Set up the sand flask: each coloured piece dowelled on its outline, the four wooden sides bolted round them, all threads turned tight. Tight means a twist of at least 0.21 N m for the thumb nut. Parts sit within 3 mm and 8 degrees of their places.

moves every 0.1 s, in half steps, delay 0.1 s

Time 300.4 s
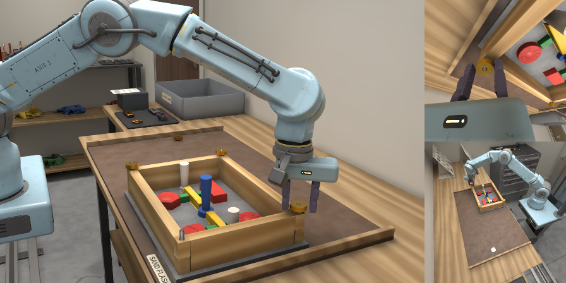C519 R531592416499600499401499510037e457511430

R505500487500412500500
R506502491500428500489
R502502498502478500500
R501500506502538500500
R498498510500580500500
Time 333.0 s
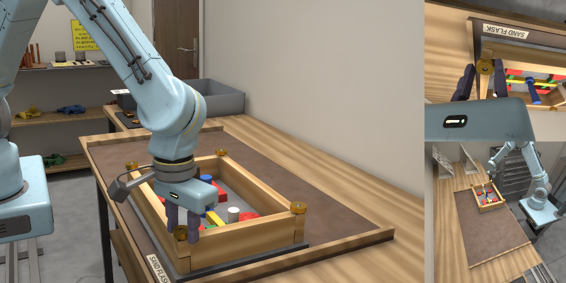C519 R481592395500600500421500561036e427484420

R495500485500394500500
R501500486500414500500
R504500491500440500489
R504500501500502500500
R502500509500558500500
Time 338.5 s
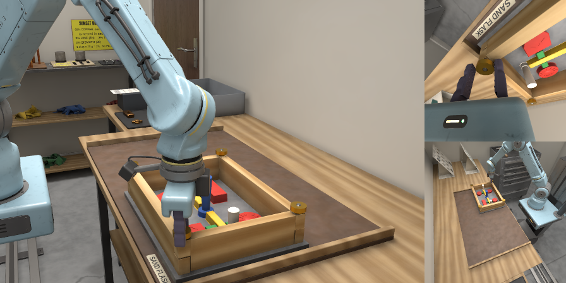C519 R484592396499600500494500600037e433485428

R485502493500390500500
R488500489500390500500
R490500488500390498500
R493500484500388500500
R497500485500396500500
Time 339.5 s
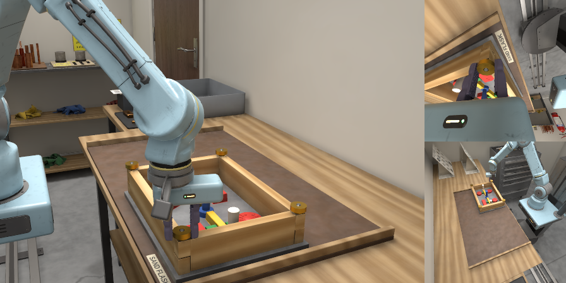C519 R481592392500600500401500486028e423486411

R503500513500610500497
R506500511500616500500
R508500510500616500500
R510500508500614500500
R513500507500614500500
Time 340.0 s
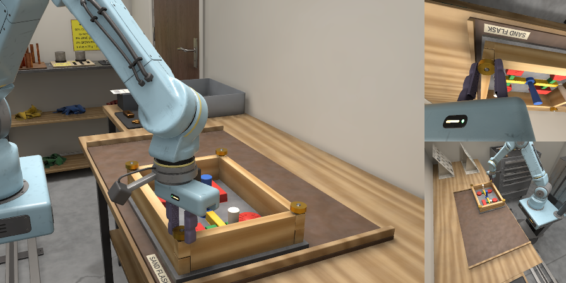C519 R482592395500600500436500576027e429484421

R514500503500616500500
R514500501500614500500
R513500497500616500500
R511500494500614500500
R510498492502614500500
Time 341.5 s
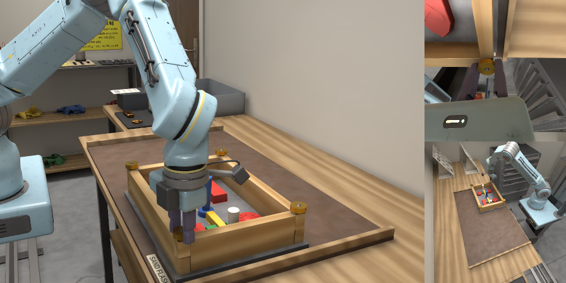C519 R486592389500600500552500414028e451496449

R486500499500616502500
R485500501500614502500
R487500503500608500500
R491500502500566500500
R496500501500524500500
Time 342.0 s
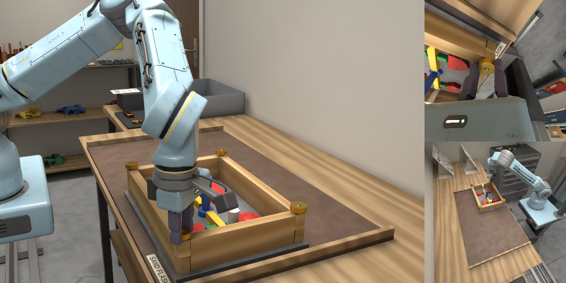C519 R483592389500600500450500413028e458505459

hold
hold
R501500494500468500509
R504500491500436500500
R508500491500416500500
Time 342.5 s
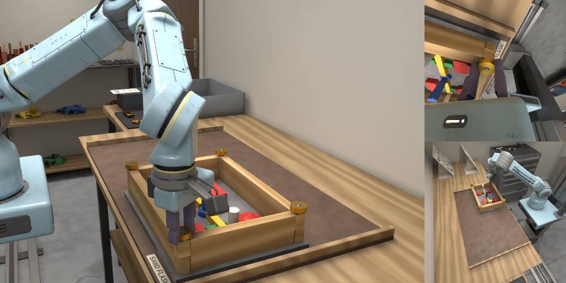C519 R483592389500600500449500414028e458505459

R515500497498402500500
R516500499498396500500
R514498503500398500500
R515498507500396500500
R512500509500398500500
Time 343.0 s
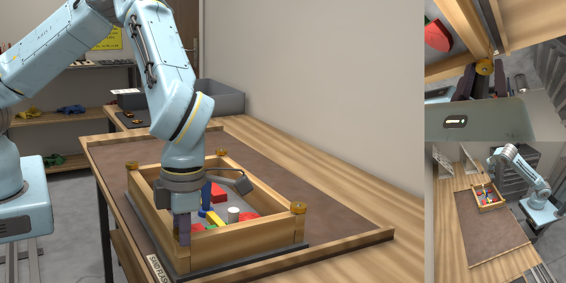C519 R486592388500600500537500407037e453498450

R510500510500398500500
R508500512500398500500
R505500515500398500500
R503500515500394500500
R499500514500396500500
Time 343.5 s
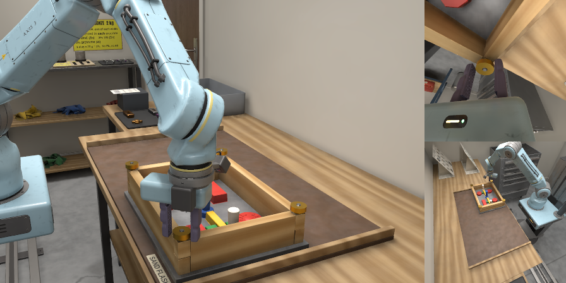C519 R489592391500600500598500479037e446492442

R497500516500396500500
R493500515500396500500
R491500512500402498500
R492500509500418500500
R493500503500446500489
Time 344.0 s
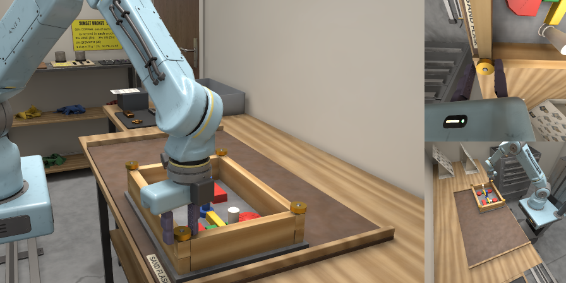C519 R487592395500600500572500570037e439487435

R498500498500504500500
R502500492500556500500
R506500491500590500500
R506500489500606500500
R505500487500608500496
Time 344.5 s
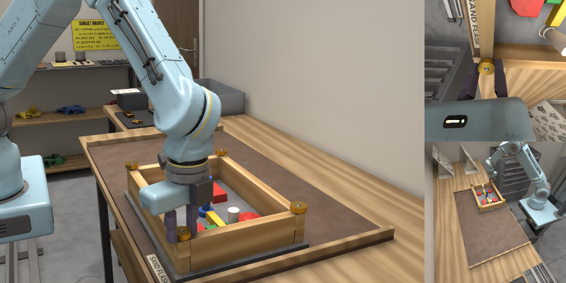C519 R487592394500600500582500557028e440488436

R501500486500612500500
R499500485500610500500
R497500487502610502500
R492500488502608502500
R490500490500612500500
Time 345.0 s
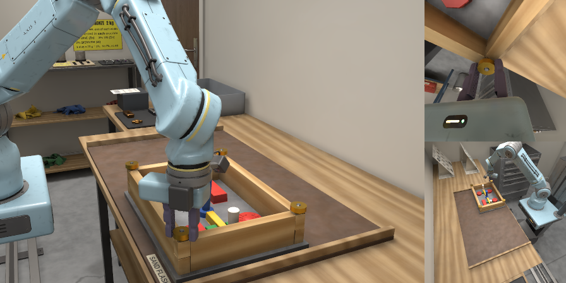C519 R488592391500600500591500458028e448493444

R490500492500608500500
R487500493500610500500
R487500495500612502500
R486500499502610502500
R487500501500610500500
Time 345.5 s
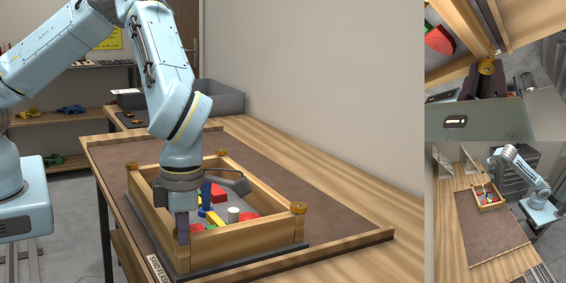C519 R485592389500600500508500400028e455500453

R487500503500600500500
R493500503500564500500
hold
R498500500500504500500
hold
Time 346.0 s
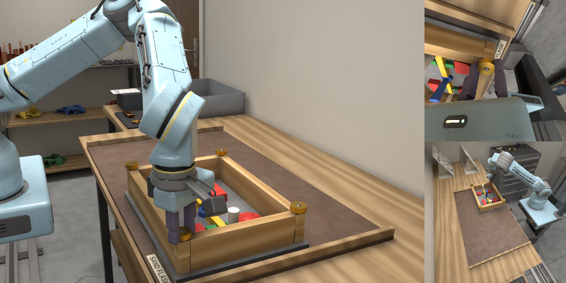C519 R482592390500600500442500419028e459506460

R500500498500494500510
R503500495500464500508
R506500491500432500500
R509500494500406500500
R515500497498392500500
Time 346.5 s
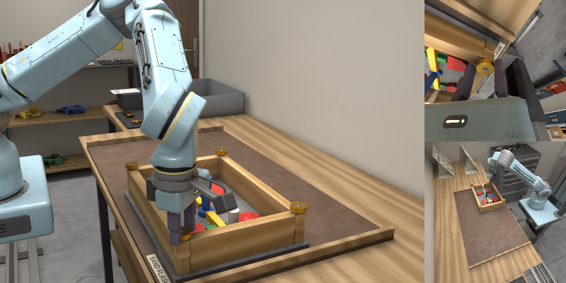C519 R483592388500600500465500406036e457504457

R516500501498390500500
R515500505500388500500
R514500509500386500500
R514500511500388500500
R511500515500388500500
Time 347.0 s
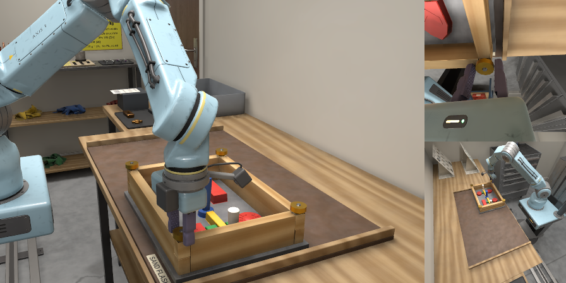C519 R487592389500600500565500424036e451496447

R507500516500386500500
R501500516500386500500
R499500516500386500500
R497500516500390500500
R493500515500388500500
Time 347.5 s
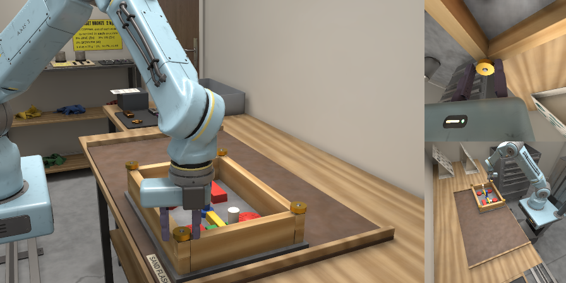C519 R489592393500600500597500522036e444490439

R489500512500386500500
R486500509500386500500
R486500509500386500500
R485500505500386500500
R484500501500386500500
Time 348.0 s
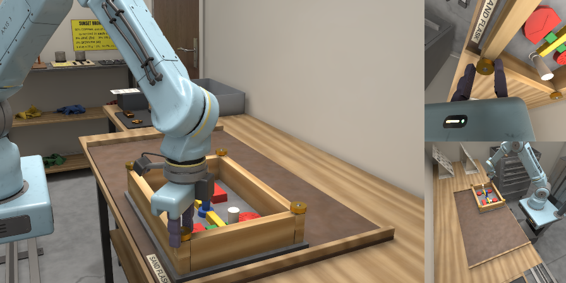C519 R486592396499600500526500597036e436486431

R482500496500386498500
R485500493500388500500
R488500489500392500500
R492500490500410500500
R496500491500432500500
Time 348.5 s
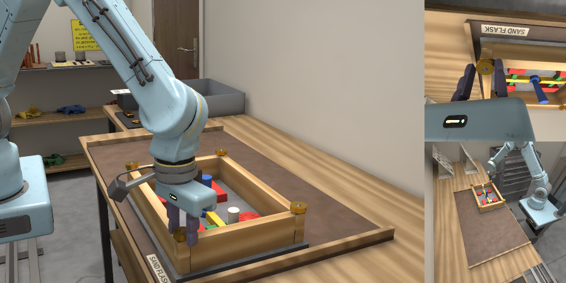C519 R482592395499600500427500569036e428484420

R499500496500464500500
hold
hold
hold
R502500500500512500500
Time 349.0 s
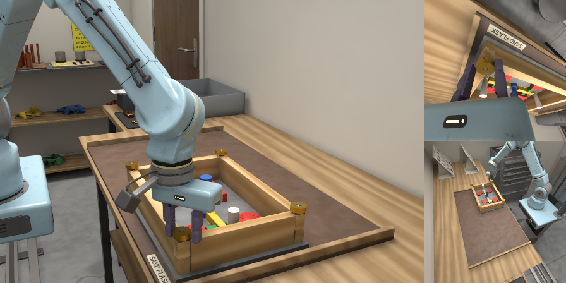C519 R481592394500600500409500542036e426485417

R502500502500520500464
R502500502500516500500
R500500500
hold
R498500500500504500500
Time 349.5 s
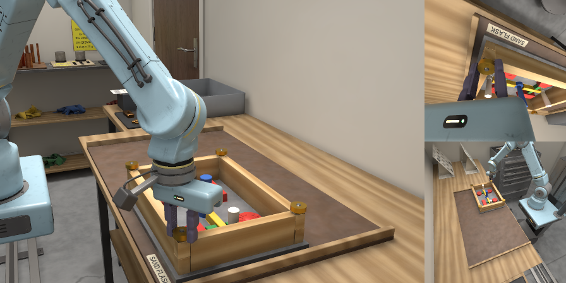C519 R482592394500600500414500551027e427484418

R502500500500518500500
R504500501500540500500
R508500500500574500500
R513500499500604500500
R513500497500616500500
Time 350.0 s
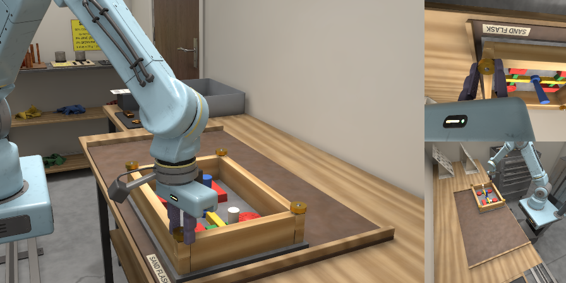C519 R483592395500600500442500582027e429485421

R513500495500620500500
R510500490500620500500
R508500490500618500500
R513498488500622500500
R513498488500614500500
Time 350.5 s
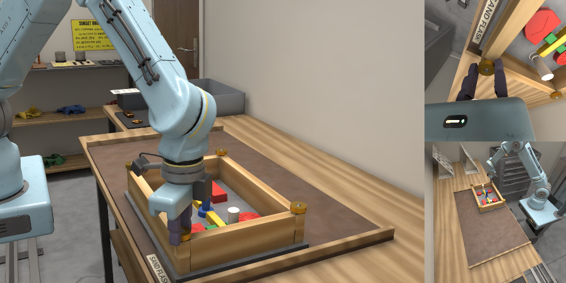C519 R486592396500600501546499589030e436486431

R506500491498572502500
R503500497500526502500
R501500496
hold
R500500500500500500500
hold
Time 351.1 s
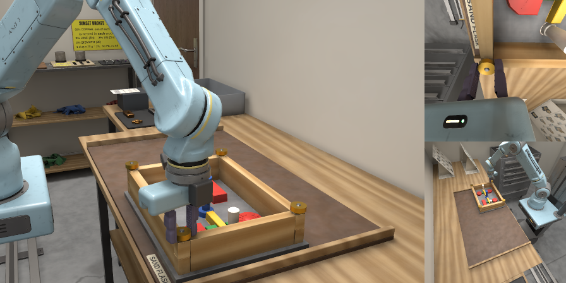C519 R487592395499600501579500561027e440488436

hold
hold
R500500500500500500510
R500500500500500500508
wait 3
R500486502500502500500
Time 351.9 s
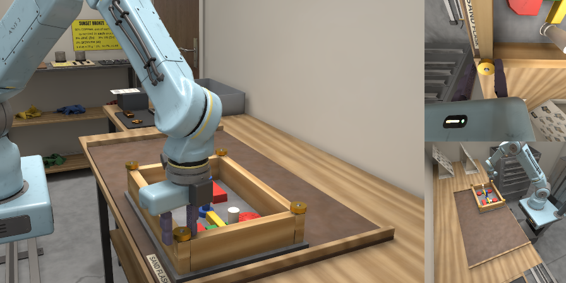C519 R487592395499600500579500562036e440488436

R500468502
R492448507
R481438510498500500514
R470432518
R461432522
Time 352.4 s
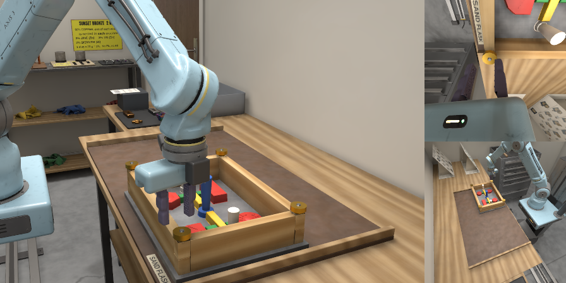C519 R485582396500600500579500561036e435482439

R456440523
R456450525502500500500
R461462520
R470472514
R486484509
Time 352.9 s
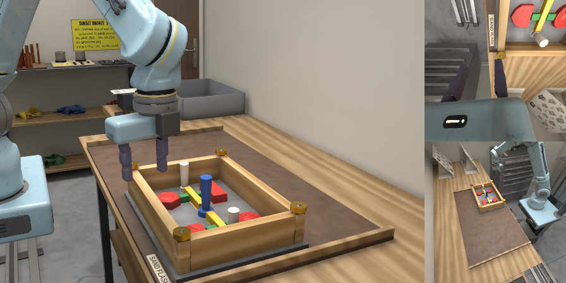C519 R474567402500600500580500561050e420471445

R495494503
hold
hold
hold
hold
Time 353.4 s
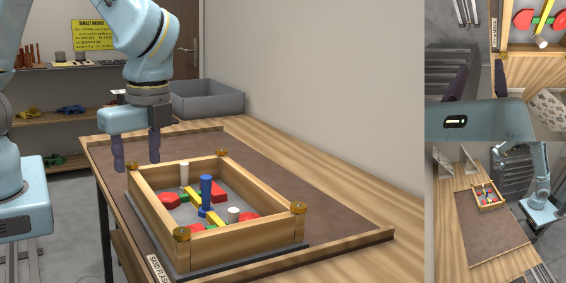C519 R472564403500600500580500561050e418470446

hold
hold
hold
hold
hold
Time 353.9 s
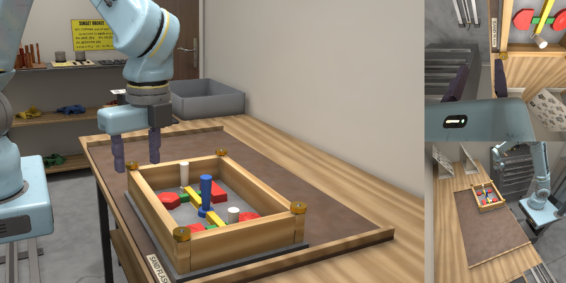C519 R472565403500600500579500561050e418470446

done
